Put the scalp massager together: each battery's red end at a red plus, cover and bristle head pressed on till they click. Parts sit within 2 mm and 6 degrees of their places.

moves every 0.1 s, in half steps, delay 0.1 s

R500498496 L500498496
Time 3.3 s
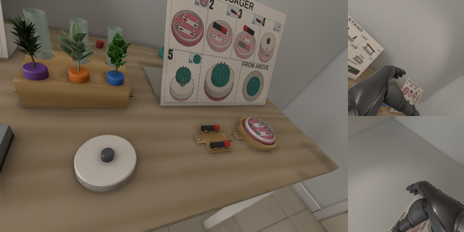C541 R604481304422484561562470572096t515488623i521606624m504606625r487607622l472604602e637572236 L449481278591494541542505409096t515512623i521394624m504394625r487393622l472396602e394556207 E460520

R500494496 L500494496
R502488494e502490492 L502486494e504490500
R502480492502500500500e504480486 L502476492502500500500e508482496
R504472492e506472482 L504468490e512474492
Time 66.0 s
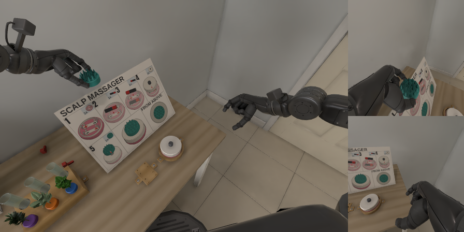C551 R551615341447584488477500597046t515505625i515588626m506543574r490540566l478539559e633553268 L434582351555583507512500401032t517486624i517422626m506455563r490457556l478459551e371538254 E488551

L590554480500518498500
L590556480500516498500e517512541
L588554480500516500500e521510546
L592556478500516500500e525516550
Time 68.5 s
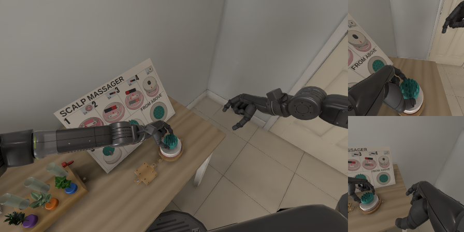C551 R551616341447584488477500597046t515505625i515588626m506543574r490540566l478539559e633553268 L494647335556582486476500403032t517486624i517422626m506455563r490457556l478459551e397580282 E488551

L500514498
L498516498
L498520498
L498522498
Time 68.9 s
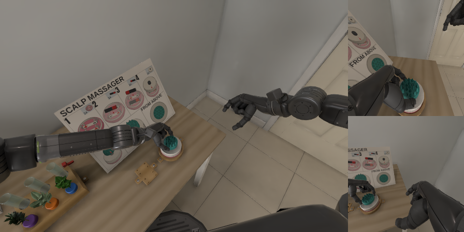C551 R551616341447584488477500597046t515505625i515588626m506543574r490540566l478539559e633553268 L494650335556582487476501403032t518486624i517422626m506455563r490457556l478459551e398582282 E488551

L498528498t500464491
L498530498
L498526496
L498522496
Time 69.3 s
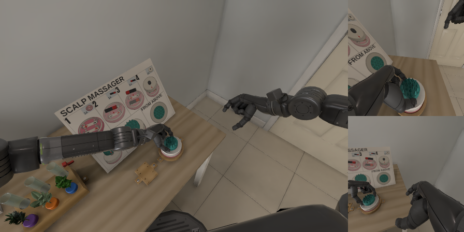C551 R551616341447584488477500597046t515505625i515588626m506543574r490540566l478539559e633553269 L495652336557581488476502403033t520487625i517423625m506455563r490457556l478459551e398583282 E488551

L498512496
L498498496
L498488496
L498478498
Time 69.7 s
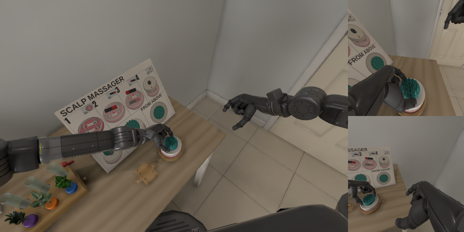C551 R551616341447584488477500597046t515505625i515588626m506543574r490540566l478539559e633553268 L494651335556582487476501403033t519487625i517422625m506455563r490457556l478459551e398583281 E488551

L498478498
Lt504464491
hold
hold
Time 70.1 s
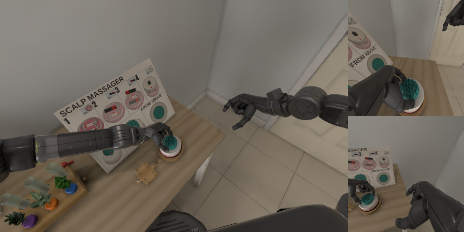C551 R551615341447584488477500597046t515505625i515588626m506543574r490540566l478539559e633553268 L494649335556582487476501403033t516487624i517423625m506455563r490457556l478459551e397581281 E488551

hold
Lt505464491
hold
hold
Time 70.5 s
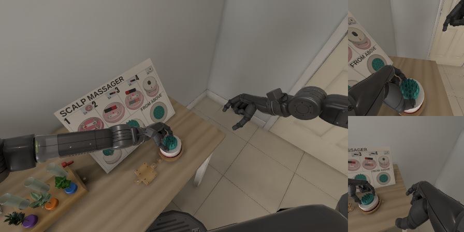C551 R551616341447584488477500597046t515505625i515588626m506543574r490540566l478539559e633553268 L494649335556582487476501403033t516487625i517423625m506455563r490457556l478459551e397581281 E488551

hold
hold
L498506500
L498514500t503472494i502526494
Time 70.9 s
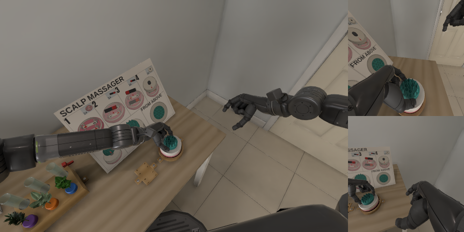C551 R551616341447584488477500597046t515505625i515588626m506543574r490540566l478539559e633553268 L494649335556582487476501403033t518487625i516423625m506455563r490457556l478459551e397581281 E488551

L498512498t501490499i500509499
L498504498t500501500i500499500
Lt499502500
L498496498t500502500i501499500
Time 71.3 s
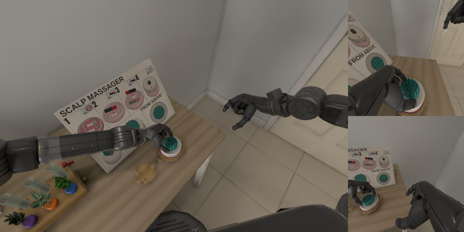C551 R551616341447584488477500597046t515505625i515588626m506543574r490540566l478539559e633553268 L494651335556582487476501403036t518489625i516421625m506455563r490457556l478459551e398583281 E488551

Lt500502500i500499500
L498490498t500506500i500495500m500500502r500501501l500501501
L498470498t498509500i499488500m500501506r500501502l501502503e493472510
L496446496t498512500i499483500m500502507r500502506l500502505e487458509
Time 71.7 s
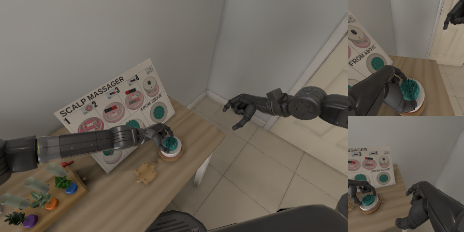C551 R551616341447584487477500597046t515505625i515588626m506543574r490540566l478539559e633553268 L494648335556582487476501403045t517495625i516414626m506456565r490458557l478460552e397581282 E488551

L493434487i499488500m500501507r500501504
L488432473i500496500m500500505l500500502
L479426458t499501500i500501500r500502503l500499503
L473420448m500499502r500502503
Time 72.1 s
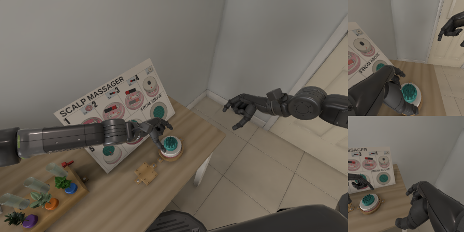C551 R551616341447584487477500597046t515505625i515588626m506543574r490540566l478539559e633553268 L492636331556582487476501403058t516503625i515403626m506457573r490459561l478461556e393574281 E488551

L472420442r500501503
L476426444m500500501l501500501e462448467
L484452465r500499501
L495482488498502500500r500499501
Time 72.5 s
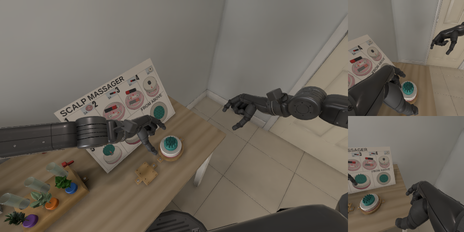C551 R551615341447584488477500597046t515505625i515588626m506543574r490540566l478539559e633553268 L487620321556582488476502403058t515503625i515404626m506456574r490461564l478460558e383565274 E488551

Lr500499501l500501501
hold
Lr500500501
hold
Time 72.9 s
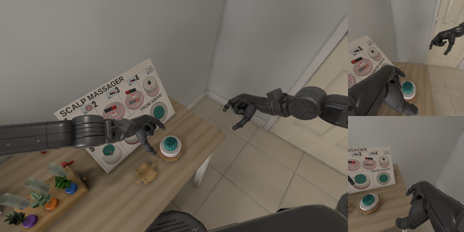C551 R551616341447584487477500597046t515505625i515588626m506543574r490540566l478539559e633553268 L486619320556582487476501403058t515503625i515404626m506456574r490460566l478461559e382562273 E488551

L496498500
L494498500
hold
hold
hold
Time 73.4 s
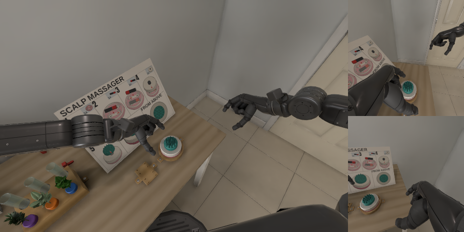C551 R551616341447584488477500597046t515505625i515588626m506543574r490540566l478539559e633553268 L486619320556582487476501403058t515503625i515404626m506456574r490460566l478461559e382562273 E488551

hold
hold
hold
hold
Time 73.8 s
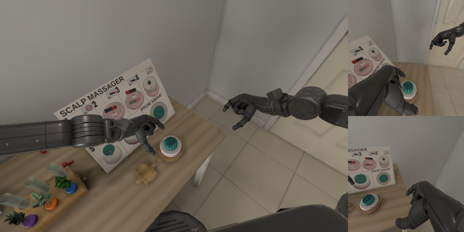C551 R551616341447584488477500597046t515505625i515588626m506543574r490540566l478539559e633553268 L486619320556582487476501403058t515503625i515404626m506456574r490460566l478461559e382562273 E488551

hold
hold
hold
hold
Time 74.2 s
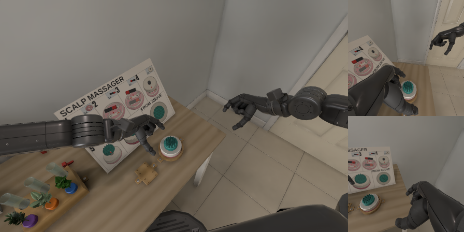C551 R551616341447584488477500597046t515505625i515588626m506543574r490540566l478539559e633553268 L486619320556582487476501403058t515503625i515404626m506456574r490460566l478461559e382562273 E488551

done
